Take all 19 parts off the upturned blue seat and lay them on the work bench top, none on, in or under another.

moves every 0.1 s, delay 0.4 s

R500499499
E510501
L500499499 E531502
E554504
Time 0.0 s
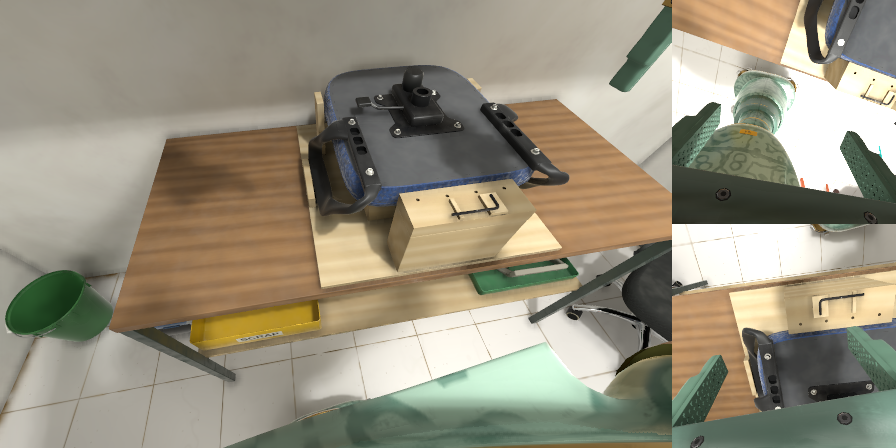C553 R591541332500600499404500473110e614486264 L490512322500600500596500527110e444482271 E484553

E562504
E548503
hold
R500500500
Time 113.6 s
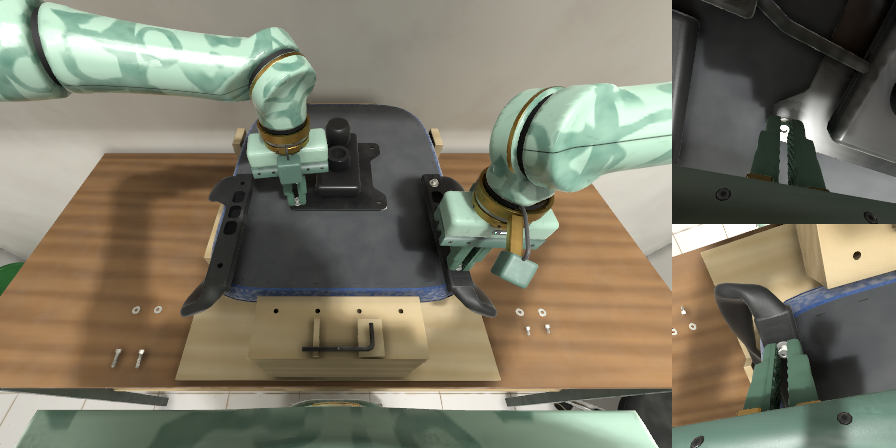C554 R542591297500600499400500493008e612521287 L481596332500600500597500523009e415523306 E500554

R501499499500445500500 L499499500500445501500
R501499499500446500500 L499499500500446501500
R501499499500446500500 L499499500500445501500e497512500
R501499500500445500500 L499499500501445500500
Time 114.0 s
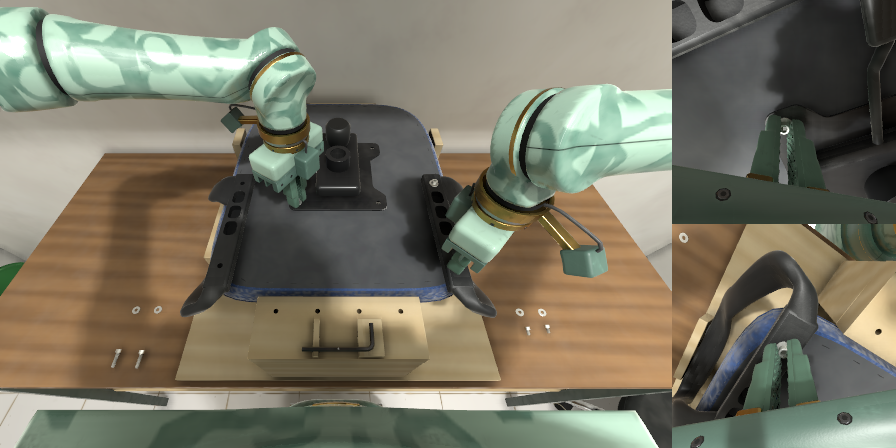C554 R542591297500600500438500421008e613527287 L481596332500600500548500588009e414526306 E500554

R501499500500446500500e500515500 L499499500501446500500
R501499500501445500500 L499499500500445501500
R501499500501446500500 L499499500500445501500
R501499500501446500500 L499499500500445501500
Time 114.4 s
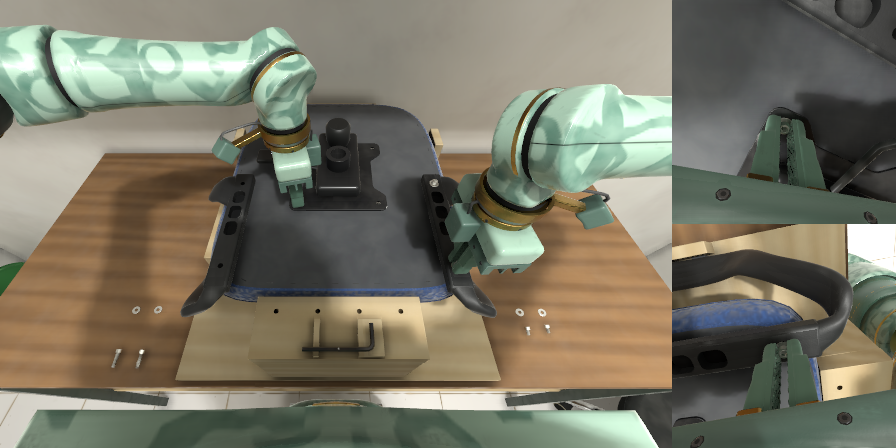C554 R542591297500600500516500401008e614532287 L481596332500600499467501594009e414531307 E500554

R501499500500445500500 L499499500500446501500
R501499499500446500500 L499499500500446501500
R501499499501446500500 L499499500500445501500
R501499499501445500500e498516500 L499499500500445501500
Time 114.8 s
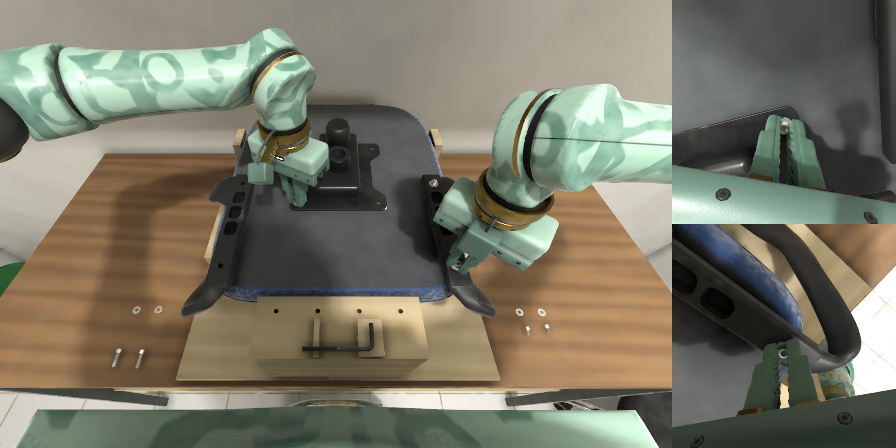C554 R542591297499600500584500446008e614539288 L481596332500600500408500538009e413536307 E500554

R501499499500445500500 L499499500501446501500
R501499499500446500500 L499499500501446501500
R501499499500446500500 L499499500500445501500e501516498
R501499499500445500500 L499499500500445500500
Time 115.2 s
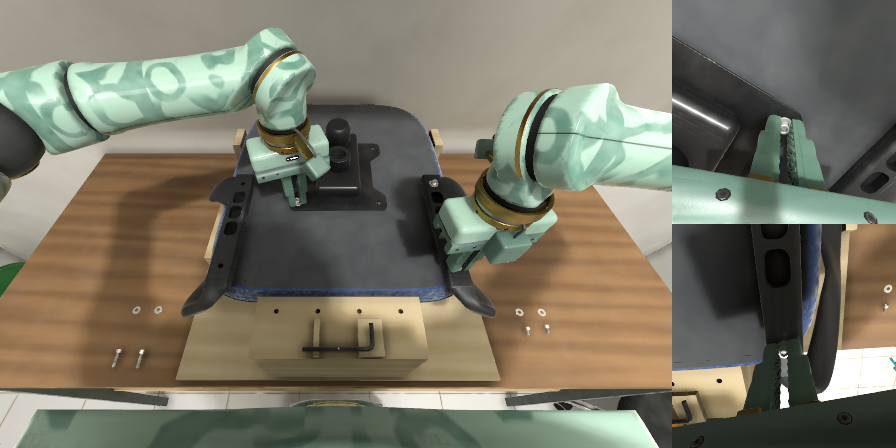C554 R542591297500600500596500527008e614544287 L481596332500600499410500457009e413540307 E500554

R500499499500445500500 L499499500500445500500
R500500499500445500500e495518499 L499499500500445501500
R500500499500445500500 L499499500500446501500
R500500498500449500500 L499499500500449500500
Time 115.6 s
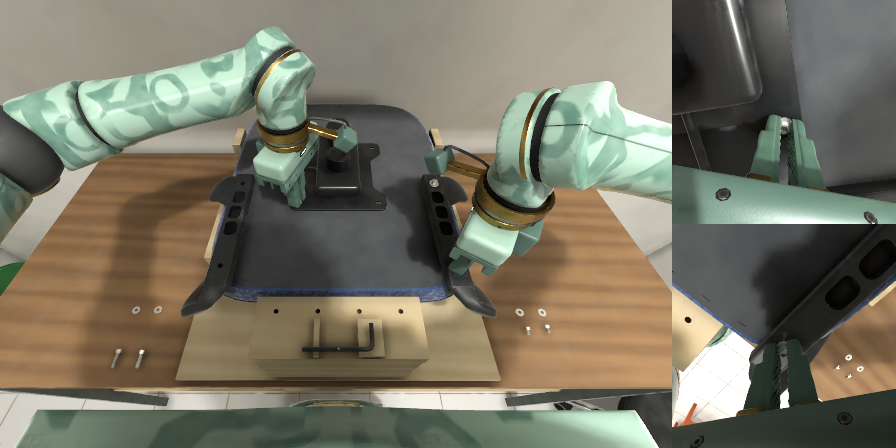C554 R542591297500600500545500589008e613550287 L481596332500600500470500404009e413547306 E500554

R500500498499469500500 L499499500500468500500
R500500498499490500500
hold
hold
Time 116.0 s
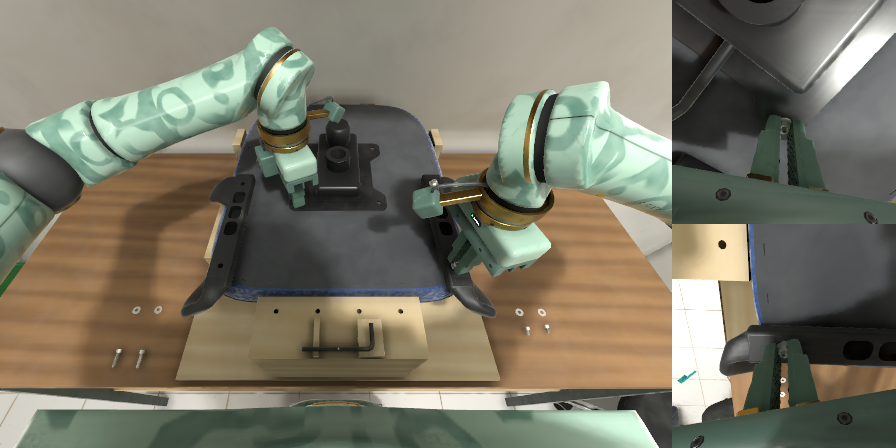C554 R542591297500600500464500593008e611558287 L481596332500600500550500414009e415553305 E500554

R500500499500500500500 L500499499500500500500
hold
hold
hold
R500500499500500500500 L500499499500500500500
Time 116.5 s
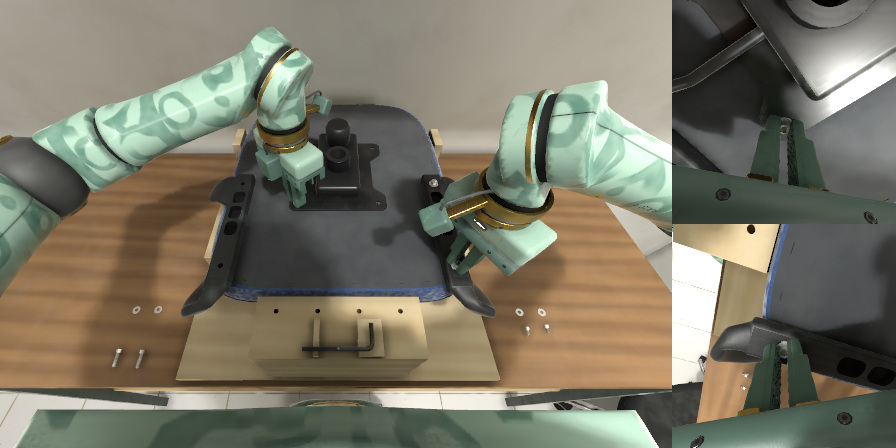C554 R542591298500600500448500585008e610560287 L481596332500600499566499424009e415555305 E500554

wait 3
R500500499500500500510 L500500499500500500510
R500500498500504500508 L499500500500504501508
R500500498500524500500 L499500500500523501500
R501500500500544500500 L500499500500544500500
R500500500500552500500 L500499500500553499500
R500499500500554500500 L500499499500554499500
R500499500500555500500e503486501 L500499499500554500500
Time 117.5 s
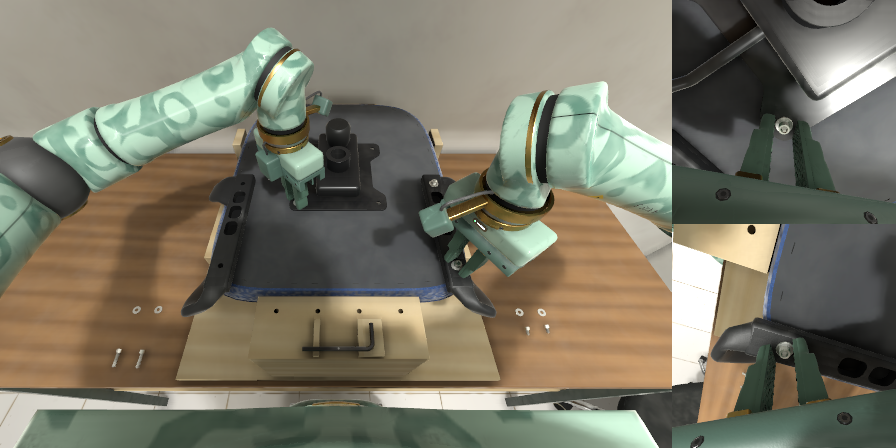C554 R542591297500600500449500586016e610560287 L480596332500600500564500423017e415555305 E500554

R500499500500555500500 L500499500500555500500
R500499499500554500500 L500500500500554499500
R500499499500554500500 L500500500500554499500
R499499499500555500500 L500499499500555500500
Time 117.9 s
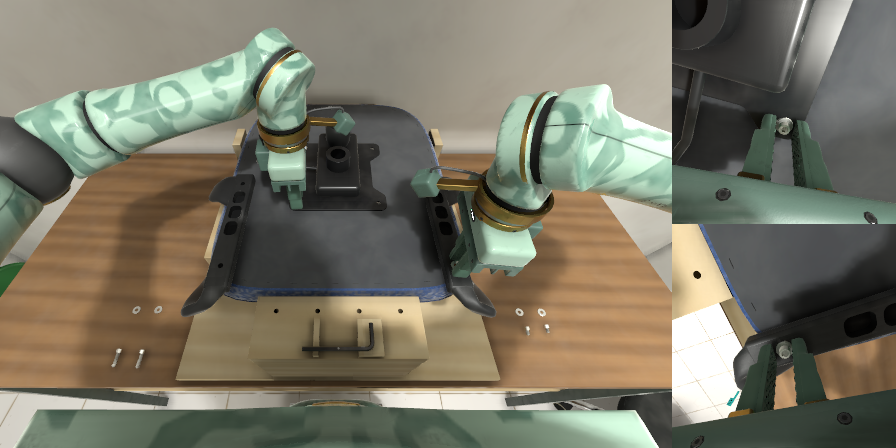C554 R542591297500600500521500598016e612553287 L481596332500600500495500400017e414549306 E500554

R500499500500555499500 L500499499500555500500
R500499500500554500500 L500499499500554499500
R499500500500554500500 L499499500500554499500
R500500499500554500500e499490500 L500499500500554500500
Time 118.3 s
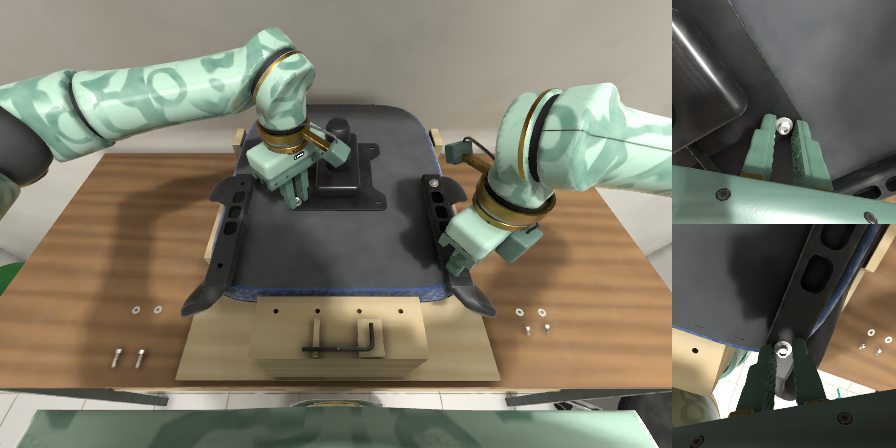C554 R542591297500600500587500550016e614546287 L481596332500600500423500436017e413542307 E500554

R500499500500555500500 L500500500500555500500
R500499500500555500500 L500499499500555500500
R500499500500554500500 L500499499500554500500e501493500
R500499499500554500500 L500500499500554499500
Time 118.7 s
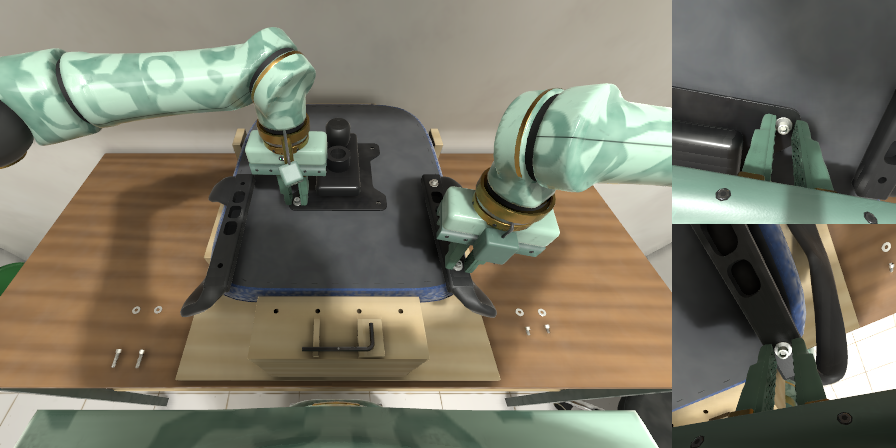C554 R542591297500600500595500469016e614539288 L480596332500600500401500514017e413536307 E500554

R500500499500554500500 L500499500500554499500
R500500499499555500500 L500499500500555500500
R500499500499555500500 L500500500500555500500
R500499500500554500500 L500500500500555500500
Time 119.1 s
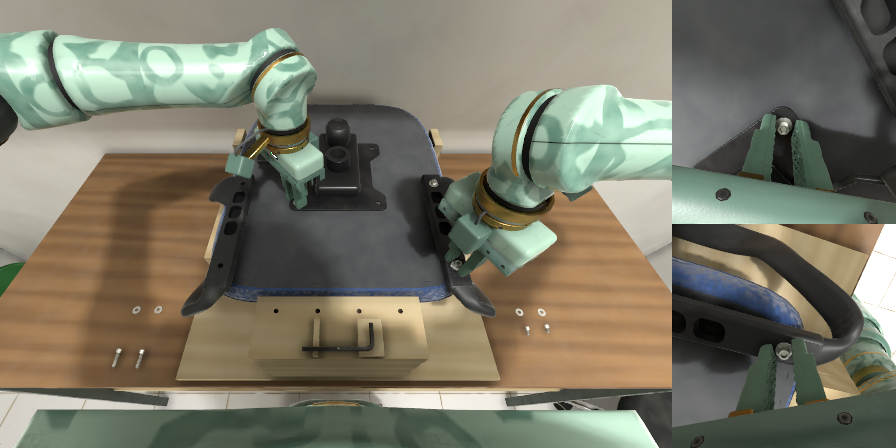C554 R542591297500600500541500409016e614534288 L480596332499600500445500583017e414532307 E500554

R499499500500554500500 L500499499499554500500
R499499499500554500500 L500499499499554500500
R500500499500554500500 L500499500500554500500
R500500499499555500500 L500499500500555500500
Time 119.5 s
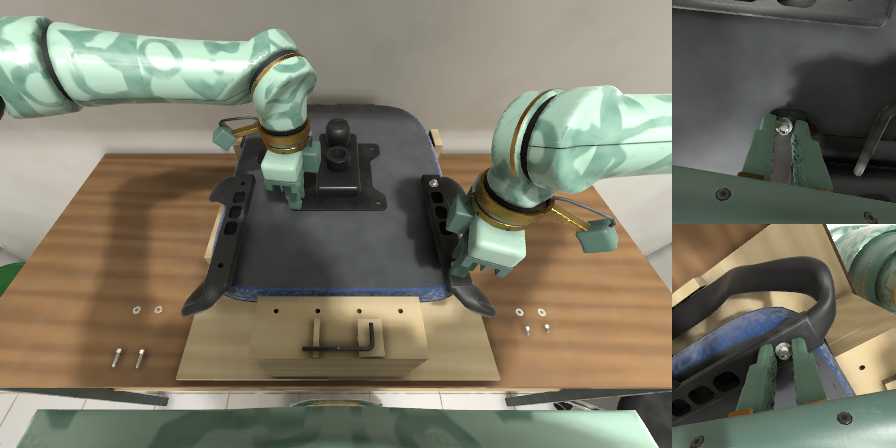C554 R542591297500600500459500409016e614529287 L481596332500600500525500597017e414528307 E500554

R500499500499555500500 L500500499500555500500
R500499500500554500500e498490499 L500500499500555499500
R500499500500550500484 L500499499500550500484
R500499499500531500500 L499499500500531500500
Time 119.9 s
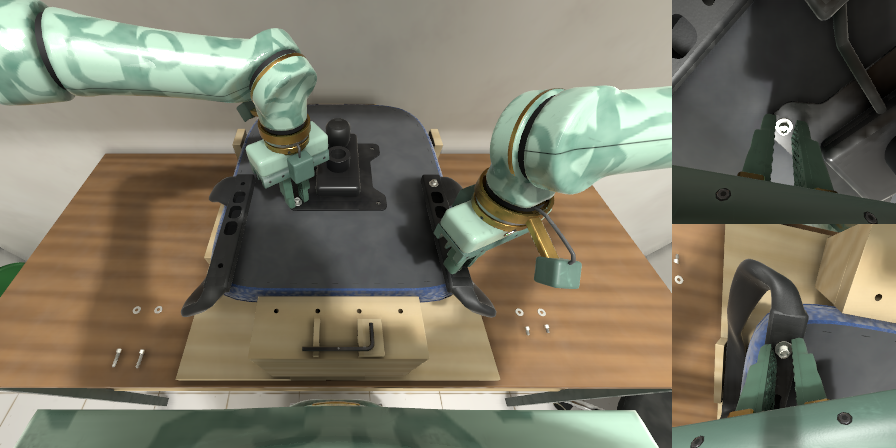C554 R542591297500600500405500468016e613523287 L481596332500600500588500547017e415524306 E500554

R499500500501507500500 L500499500500507500500
R499499500500479500500 L500499500500478500500
R500499500500456500500 L500499500500456500500
R500499499500446500500 L500499500500447500500
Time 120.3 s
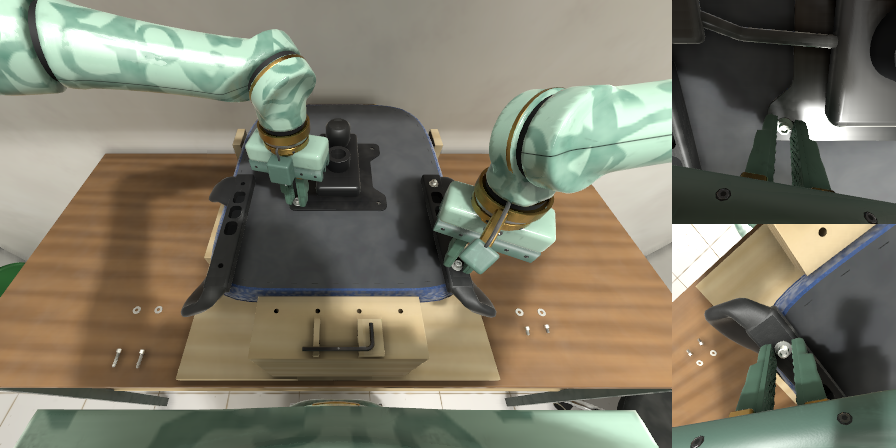C554 R542591297500600499412500547009e612518287 L481596332500600500595500468009e416521306 E500554

R500500499500445500500 L500499500500446500500
R500500499500445501500 L499499500500445500500e497511501
R500500499500446501500 L499499500500445500500
R500500499500446500500 L499499500500446500500
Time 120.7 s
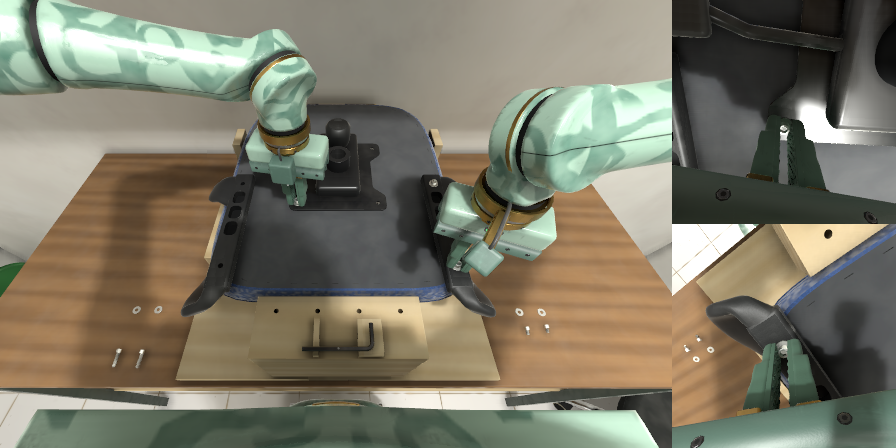C554 R542591297500600500403500525009e612519287 L481596332500600500600500492009e416522306 E500554

R501500499500446500500 L499499500500446501500
R501500499500446500500 L499499500500446501500
R501500499501446500500 L499499500501445501500
R501500499501445500500e501514500 L499499500501445501500
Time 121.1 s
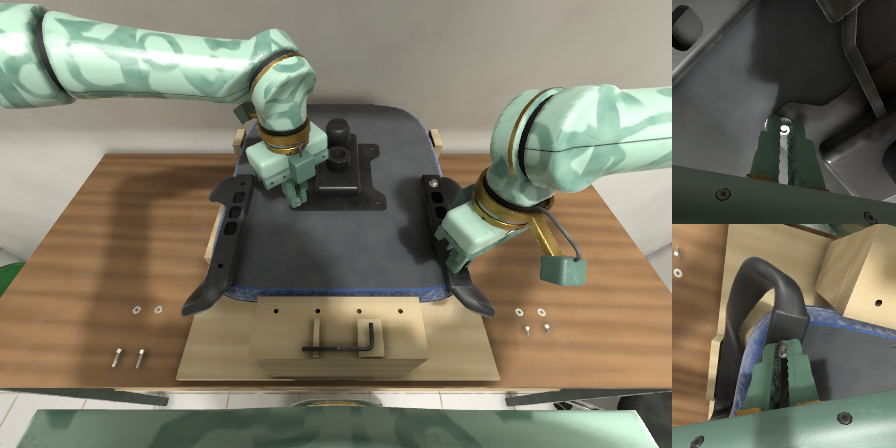C554 R542591297499600500417499444009e613525287 L481596332500600500572500569009e414526307 E500554

R501500499500445499500 L499499500500446500500
R501500500500446499500 L499499500500446500500
R501500500501445500500 L499499500500445501500
R501500500501445500500 L499499500500445501500
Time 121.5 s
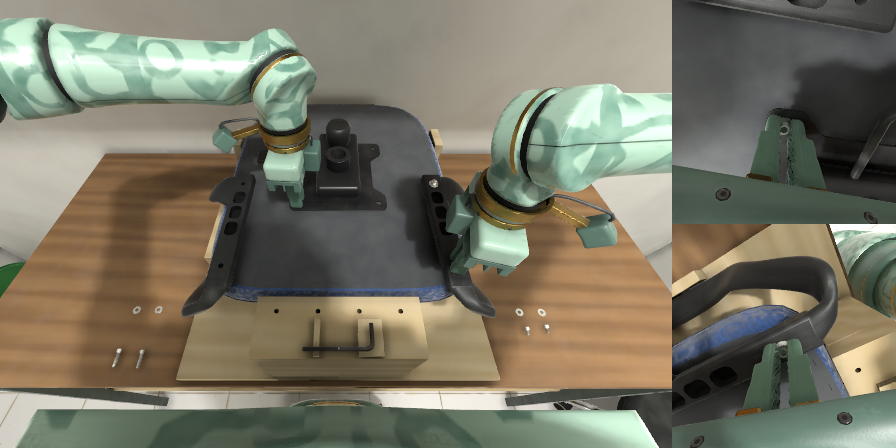C554 R542591297499600500485499401009e614530287 L481596332500600500498500600009e414529307 E500554

R501500500500445500500e500516500 L499499499500445501500
R501500500500446500500 L499499499500446501500
R501500500501446500500 L499499499500445501500
R501500500501446500500 L499499499500446501500e501515500
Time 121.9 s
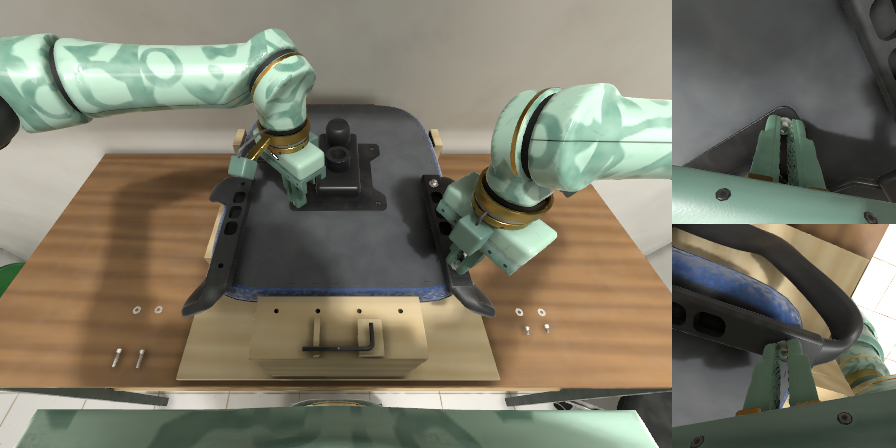C554 R542591297500600500564500423009e614536288 L481596332500600500425500566009e413533307 E500554

R501500500500445500500 L499499499500445501500
R501500499500445500500 L499499499500445500500
R501500499500446500500 L499499499500446500500
R501500499500446500500 L499499499500446501500
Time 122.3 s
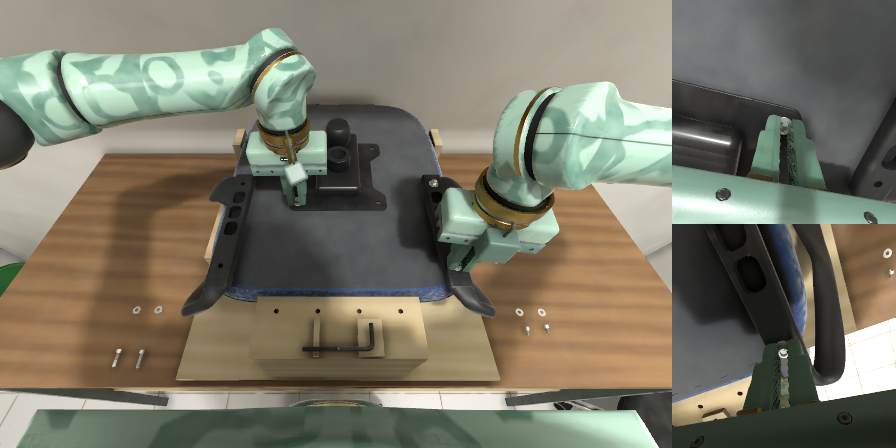C554 R542591297500600499600500495009e614542288 L481596332500600500401500488009e413538307 E500554

R500500499500445501500e497519498 L499499499500445501500
R500500499500445501500 L500499500500445501500
R500500499500446500500 L500499500500446500500
R500500499500445500500 L499499500500446500500
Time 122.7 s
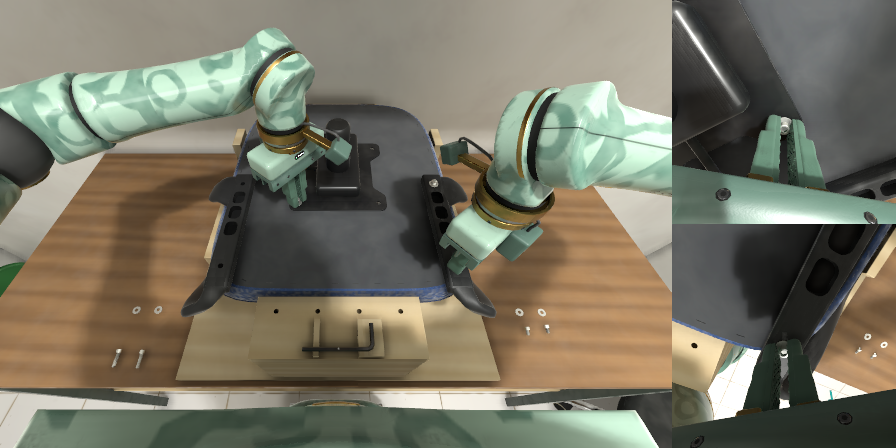C554 R542591297500600500570500571008e613548288 L481596332500600500442500418009e413544306 E500554

R500500498500449500500e495517499 L499499500500449500500
R500500498500469500500 L499499500500468500500
R500500498499490500500
hold
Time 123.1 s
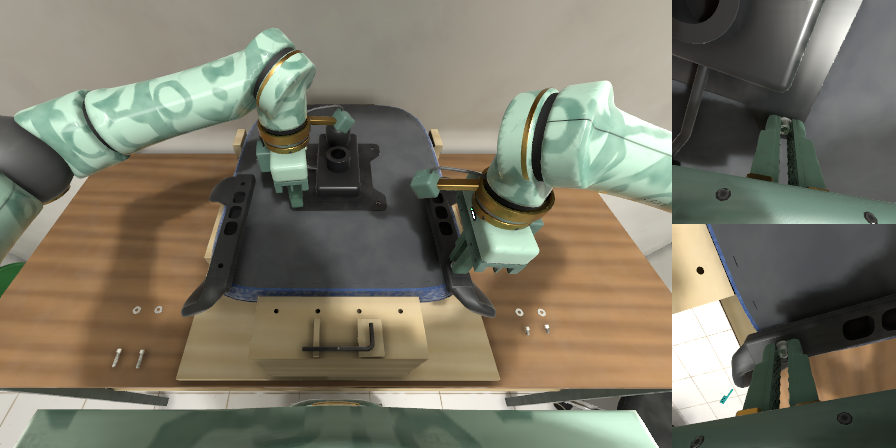C554 R542591298500600500495500600008e611555287 L481596332500600500522500402009e414550306 E500554

R500500498500500500500
hold
R500500499 L500499499500500500500
hold
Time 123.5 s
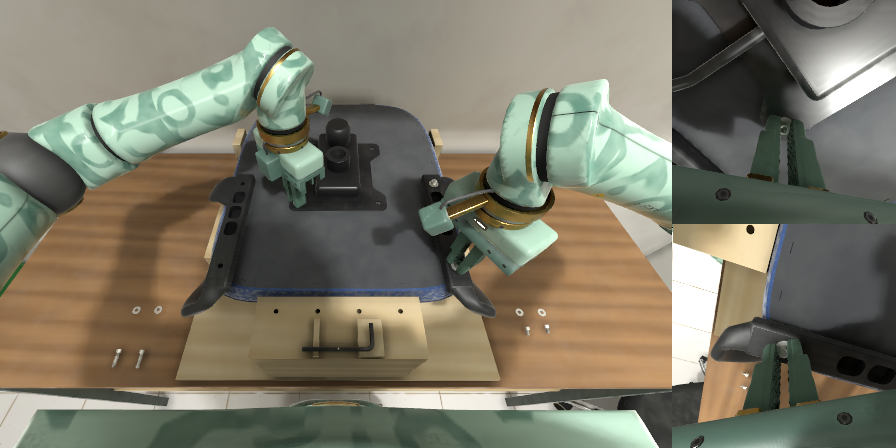C554 R542591298500600500448500585009e610559287 L481596332500600500566500425009e415554305 E500554

hold
hold
R500500499500500500500 L500499499500500500500
hold
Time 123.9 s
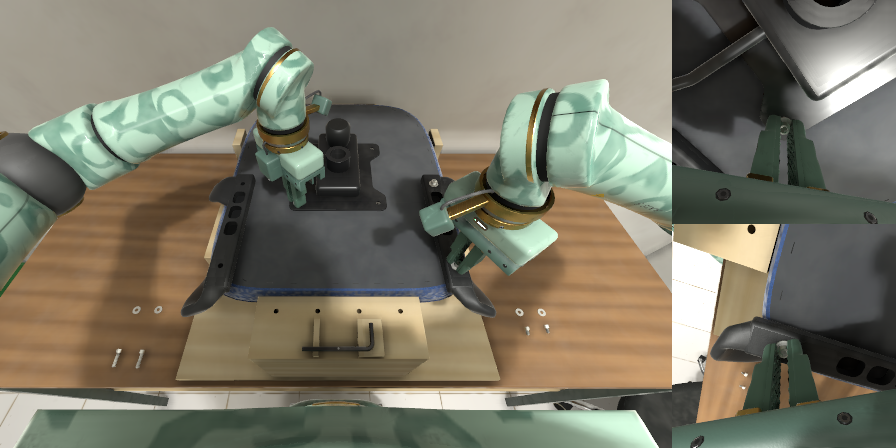C554 R542591298500600500447500585008e610559287 L481596332500600500566500425009e415554305 E500554

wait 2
R500500499500500500510 L500499499500500500510
R500500499500500500508 L500500500500500500508
R500501498500504500500 L499500500500504501500
R500501499500523500500 L499500499500524501500
R500500500500544500500 L500499499500544500500
R500499500500553500500 L500499500500553499500
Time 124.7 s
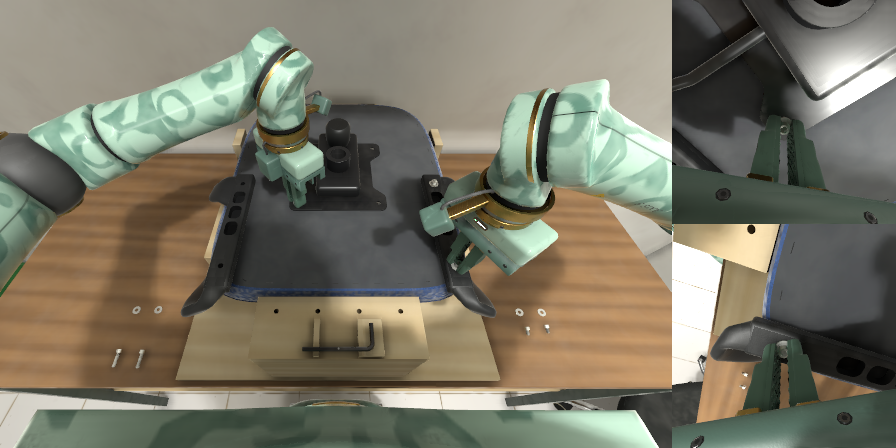C554 R542591298500600500448500585014e610559287 L481596332500600500566499425014e415554305 E500554

R500499499500555500500 L500499500500555499500
R500499499500554500500e504486500 L500499500500554500500
R500499500500554500500 L500499500500554500500
R500499500500555500500 L500499500500555499500
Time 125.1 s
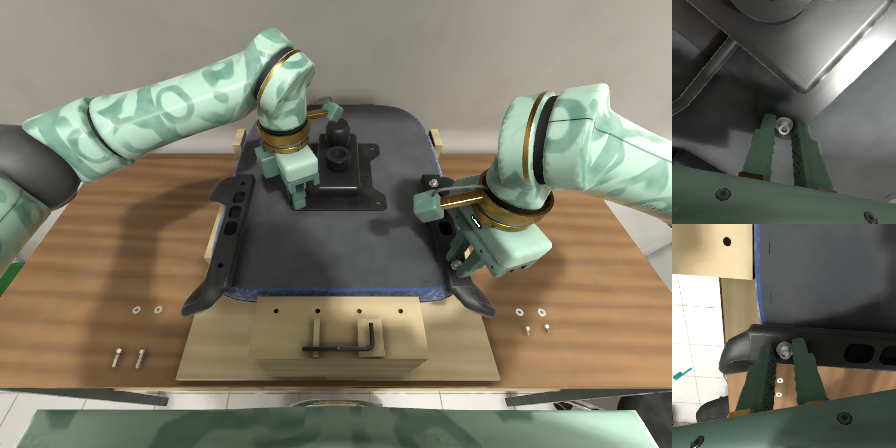C554 R542591297500600500480500598016e611556287 L480596332499600500536500407017e414551306 E500554

R500499500500555500500 L500500499500555499500
R500499500500555500500 L500500499500554500500
R500499499500554500500 L500499500500554500500
R500499499500554500500 L500499500500555500500
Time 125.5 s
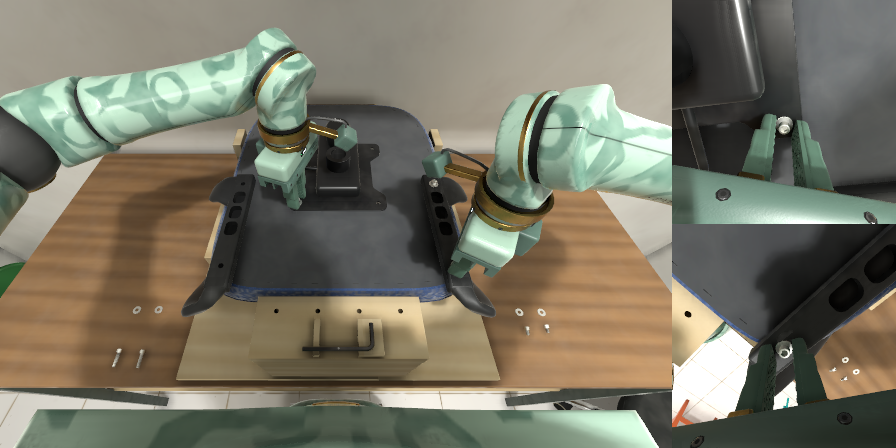C554 R542591297500600500559500581016e613550287 L480596332499600500455499411017e413544307 E500554

R499500500500554500500 L500499499500555499500
R499500500500554499500e500490502 L500499499500554499500
R500499500500555499500 L500499500500554500500
R500499499500555500500 L500500499500554500500
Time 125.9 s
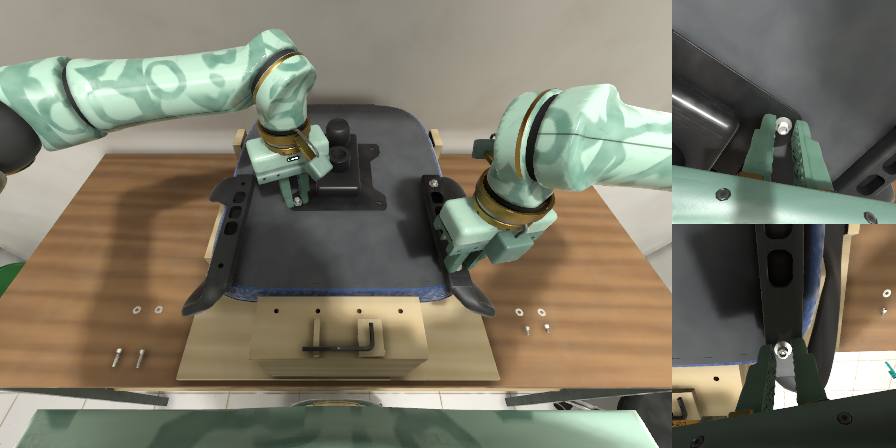C554 R542591297500600500599500510016e614543287 L480596332499600500404499473017e413538307 E500554

R500499499500554500500 L500499499500555500500
R500499499500554500500 L500499500500554500500
R500499500500554500500 L500499500499554500500
R500500500500554500500 L500499500499555499500
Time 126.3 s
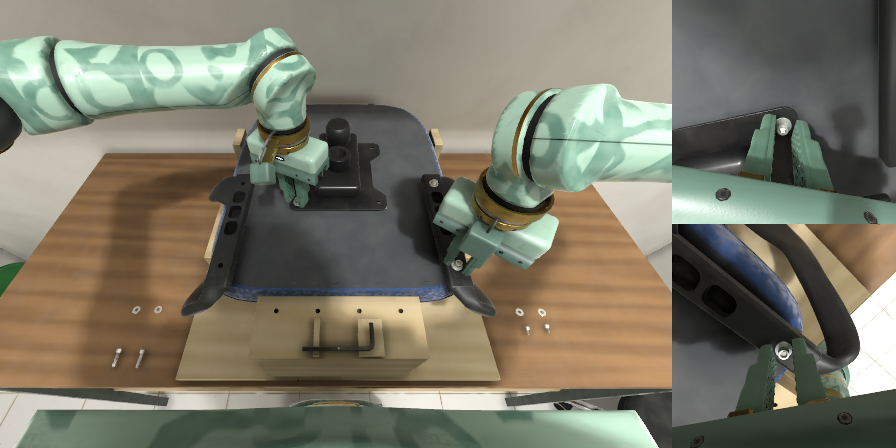C554 R542591297500600500574500433016e614537288 L480596332500600500416500553017e413533307 E500554

R500500500500554500500 L500500499500554499500
R500499500500555500500 L499500499500554500500e499496499
R499499500500555500500 L500499499500555500500
R499499500500555500500 L500499500500555500500
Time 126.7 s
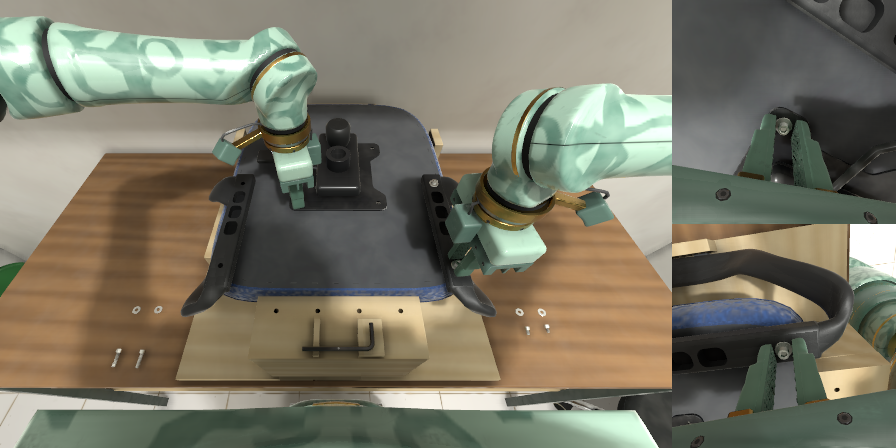C554 R542591297500600500500500400016e614531288 L481596332499600500483500599017e414528307 E500554

R500499499500554500500 L500500500500554500500
R500499499500554501500 L500500499499554500500
R500499499500554501500e499492498 L500499499500555500500
R500500500500554500500 L500499500500554500500
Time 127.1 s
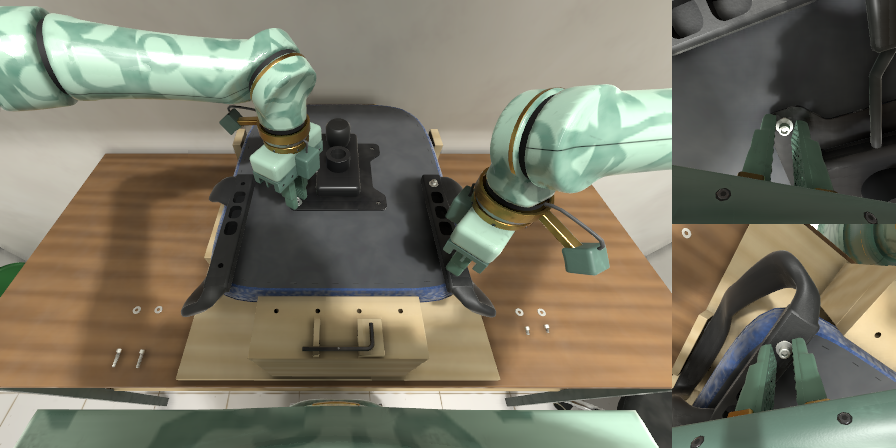C554 R542591297500600500426500433016e613525288 L480596332500600500562500578017e415526307 E500554

R500500500499551500483 L500500500499551500484
R499499500500531500500 L500499500500531500500
R500499499500507500500 L500499499500507500500
R499499499500479500500 L500499499500479500500
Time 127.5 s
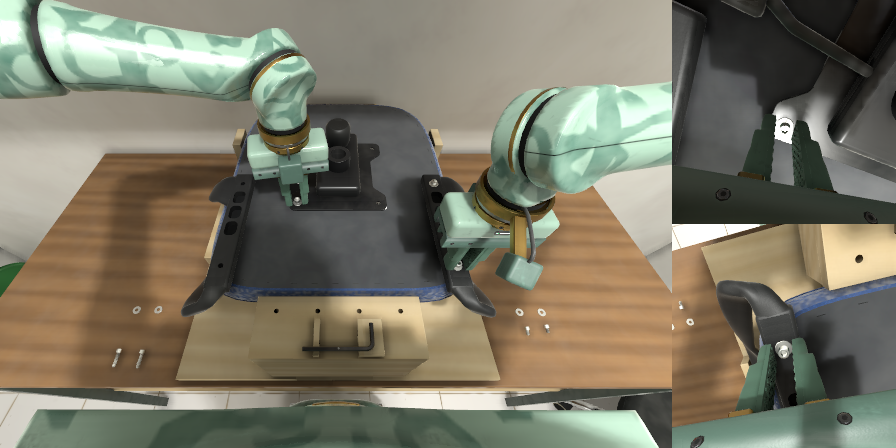C554 R542591297500600500400500510016e612520287 L480596332500600500600500507017e415522306 E500554

R500499499500456500500 L500499499500456500500
R500499499500446500500 L500499499500446500500
R500499499500445500500 L499499499500446500500
R500499499500445500500 L500499499501446500500
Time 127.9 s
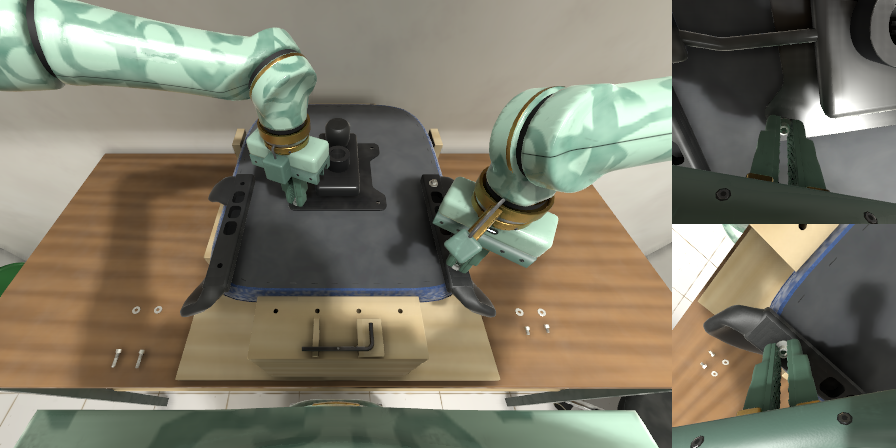C554 R542591297500600500416500554008e611517287 L480596332500600500592500461009e416520306 E500554

R500499499500445500500 L500499499500445501500
R500499499500445500500 L500499500500445500500
R501499499500446500500 L500499500500445500500
R501499499500446500500 L500499500501446500500
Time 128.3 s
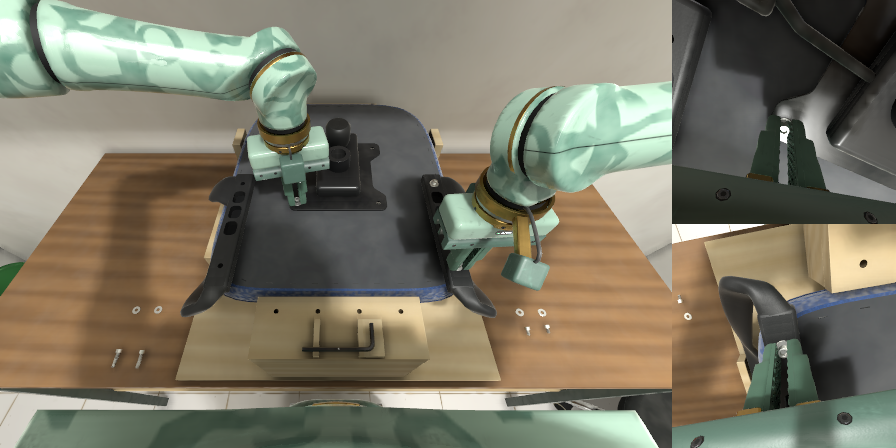C554 R542591297500600500401500483008e613522287 L481596332500600499594500533009e415523306 E500554

R501499499500446500500 L500499500501446500500
R501499499500446500500 L500499500500445500500e496512500
R501499499500445500500 L500499500500445501500
R501499500500445500500 L500499500500445501500
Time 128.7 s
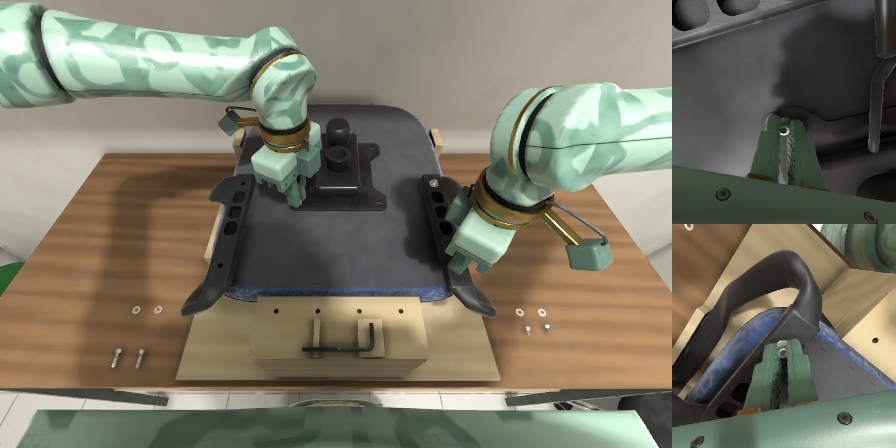C554 R542591297500600500447500415008e613527288 L481596332500600499538501592009e415526307 E500554

R501499500500446500500e501516500 L500499500501446500500
R501499500500446500500 L500499500501446500500
R501500500500445500500 L500499500500445501500
R501500500501445500500 L500499500500445501500
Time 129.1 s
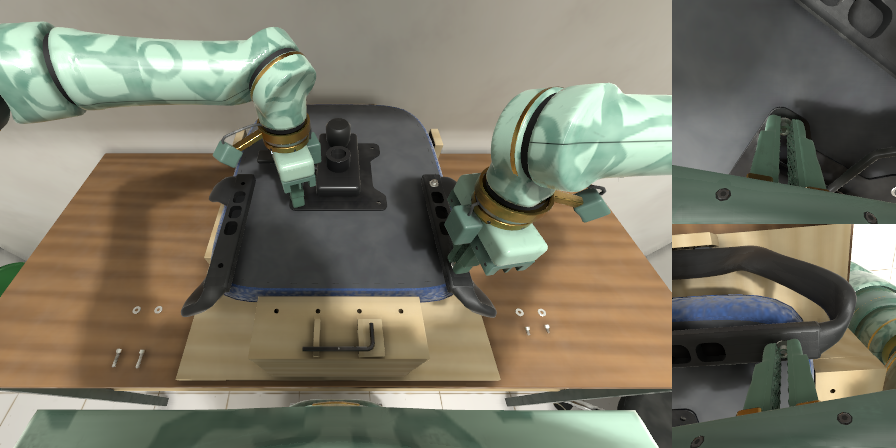C554 R542591297500600500527500404008e614533288 L481596332500600499457500590009e414530307 E500554

R501500500500446500500 L500499500500446501500
R501500500500446500500 L499499500500446500500
R501500500500446500500 L499499500500446500500
R501500500500445500500 L499499500500445501500
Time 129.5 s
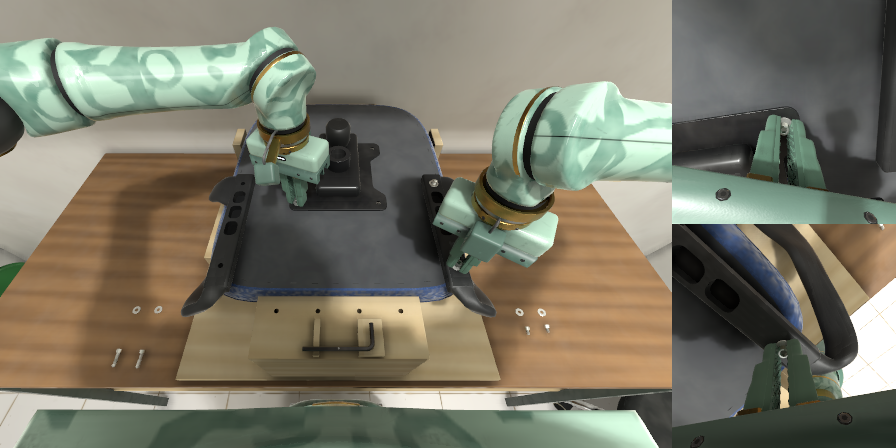C554 R542591297500600499590500456008e614539288 L481596332500600500404500529009e413535307 E500554

R501500500500445501500 L499499500500445501500e501515499
R501500499500446501500e498518498 L499499500500446501500
R500500499500446500500 L499499500500445501500
R500500499500445500500 L499499500500445501500
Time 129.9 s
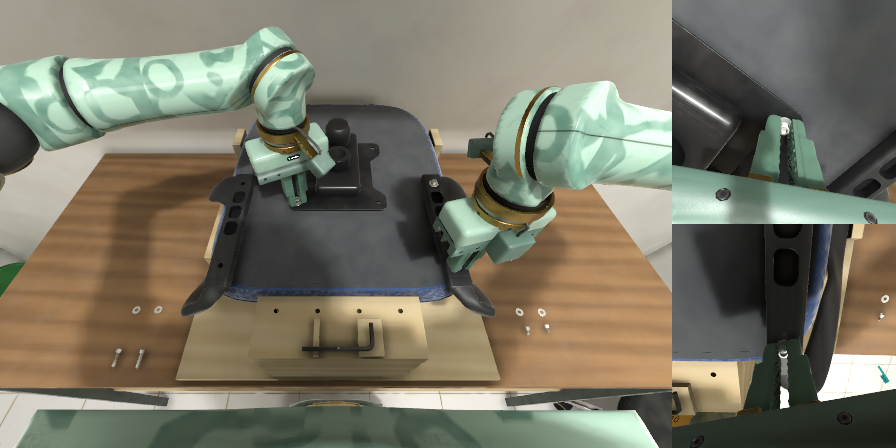C554 R542591297500600500593500536008e613544288 L481596332501600499414500449009e413540307 E500554

R500500499500445500500 L499499500500446501500
R500500499500446500500 L499499500500446501500
R500500498500449500500e495518498 L499499500500449501500
R500500498500468500500 L499499499500468500500
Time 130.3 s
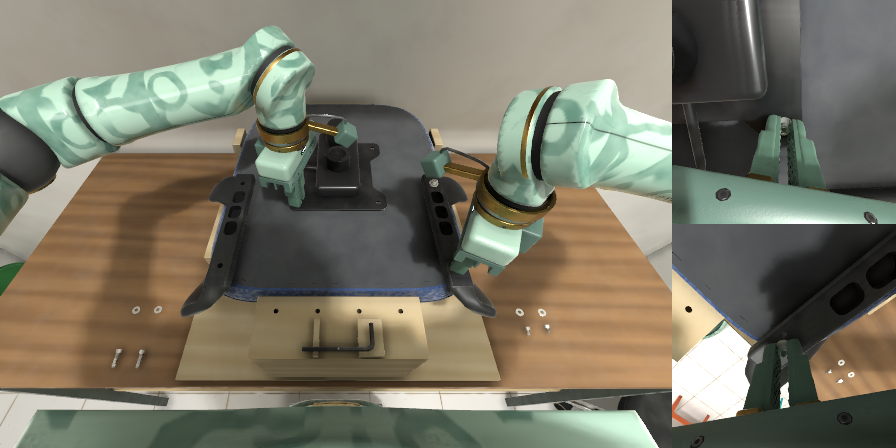C554 R542590297500600500536500593008e612551287 L481595332500600500481500402009e413546306 E500554

hold
R500500498499499500500
hold
hold
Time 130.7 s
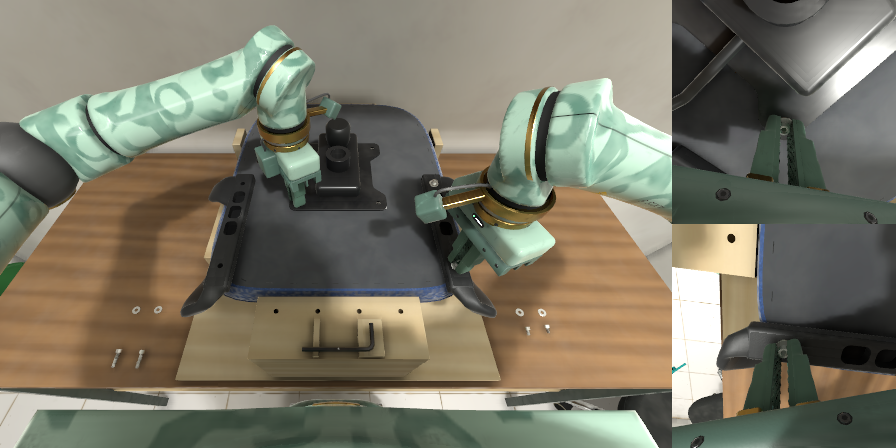C554 R542591297500600500456500590008e610558287 L481596332500600499558500419009e414552306 E500554

R500499499500500500500
hold
hold
hold
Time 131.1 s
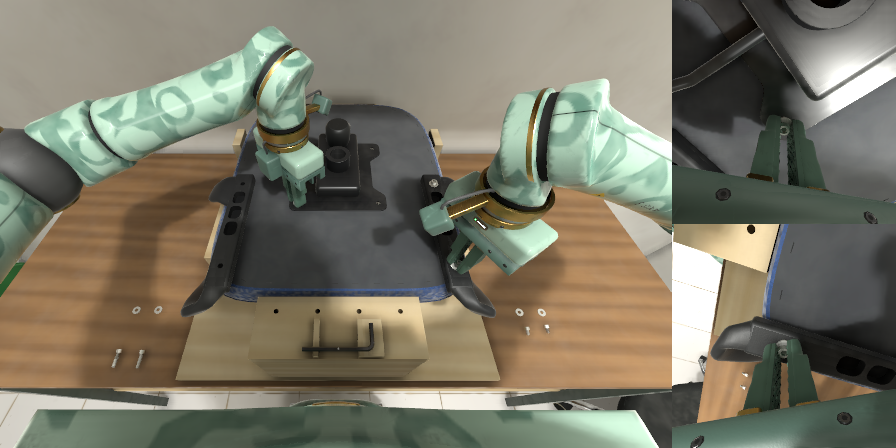C554 R542591298500600500448500585008e610559287 L481596332500600500566500425009e414553305 E500554

R500499499500500500500
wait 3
R500500499500500500510 L499499499500500501510
R500500499500501500508 L499499499500500501508
R500500498500505500500 L500500499500505500500
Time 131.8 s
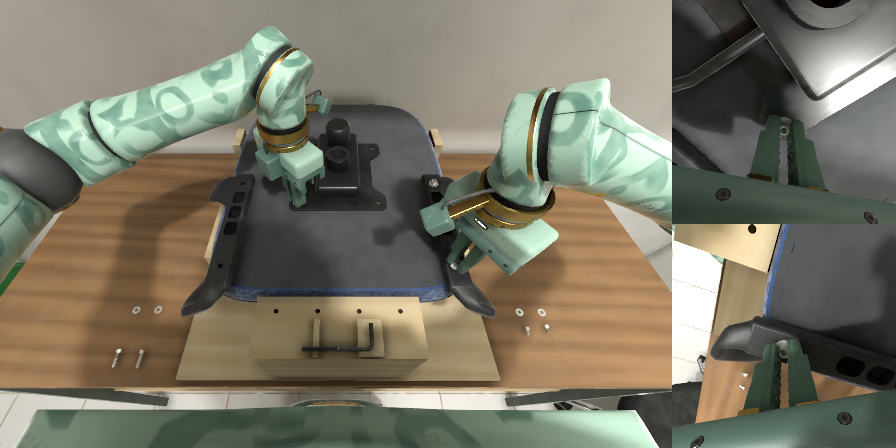C554 R542591298499600500447500585008e610559287 L481596332500600500566500425009e414553305 E500554

R500500499500524499500 L500500500500524500500
R500500500500544499500 L500500500500544500500
R500500500500552500500 L500500499500553499500
R500499499500554500500 L500499499500555499500
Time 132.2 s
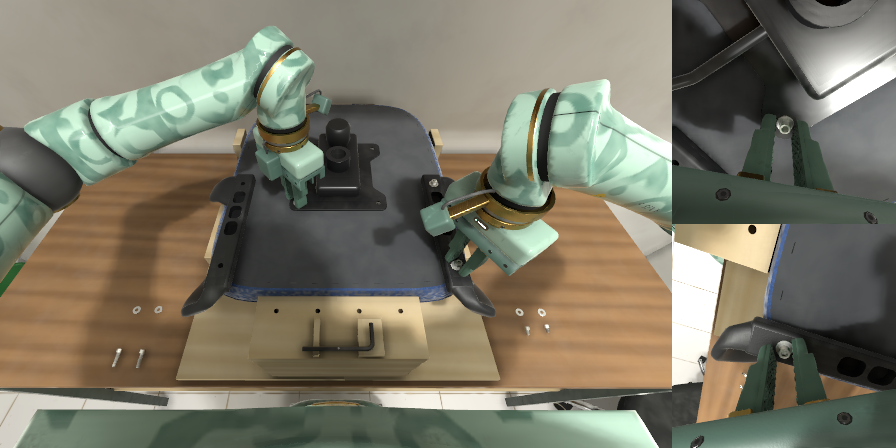C554 R542591297499600500448500586016e610560287 L480596332500600500565500424017e415552306 E500554

R500499499500555500500e504486500 L500499499500555500500
R500499500501555500500 L500500499500554500500
R500499500500555500500 L500500500500554500500
R500499500500554500500 L500499500500554500500
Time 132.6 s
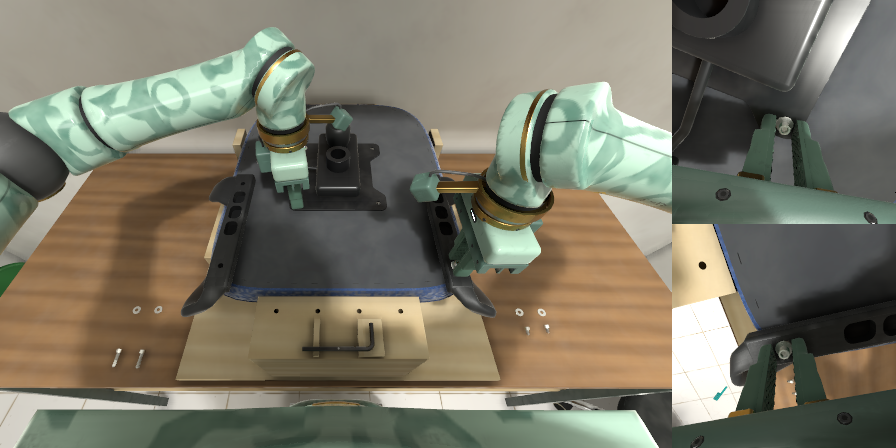C554 R542591297500600500510500599016e612554287 L480596332500600500506500400017e413548306 E500554

R500499500500554500500 L500499499500554500500
R499499499500554500500 L500499499500554499500
R499500499500554500500 L500499500500555499500
R500500500500554499500e500490501 L500499500500555500500
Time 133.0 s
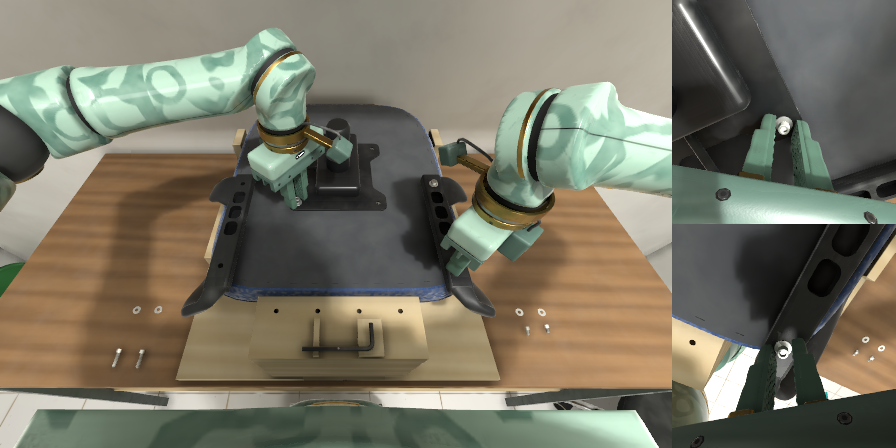C554 R542591297500600500581500558016e613547287 L480596332500600500430500429017e413542307 E500554

R500499500500555499500 L500499500500555500500
R500499499500554500500 L500499500500554500500
R500499499500554500500 L500499499500554500500
R500499500500555500500 L500500499500555500500
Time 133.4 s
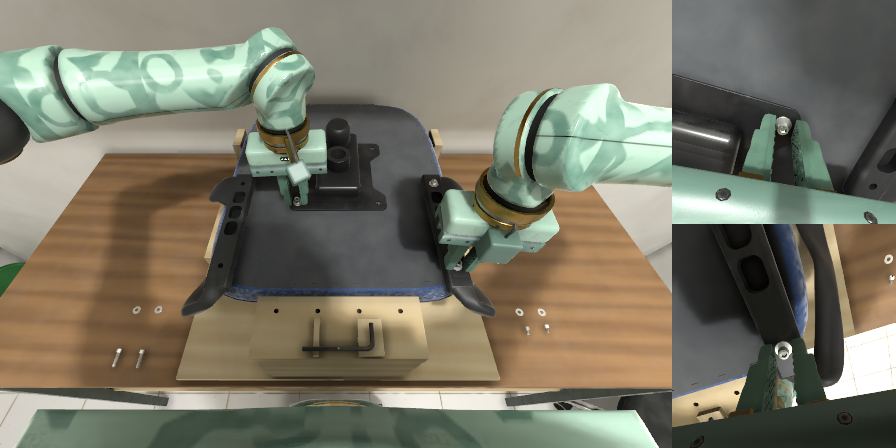C554 R542591297500600500598500479016e614541288 L480596332500600500400500505017e413536307 E500554

R500499500500555500500 L500500500500555499500
R500500500500554500500 L500499500499554499500
R499500499500554500500 L500499499500554500500
R500499499500551500484 L500499499500551500483
